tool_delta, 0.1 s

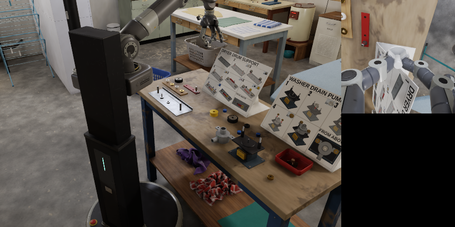R 229 573 1845, 0 100 0, 79 0 61, 8, tips 0 -18 175, 30 95 176, 0 14 177, -30 95 176. Base. Camera 866, -1 51 86, 100 2 0

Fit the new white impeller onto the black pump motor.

R461476470500500500492t500522490i500500500m500467482r500500500
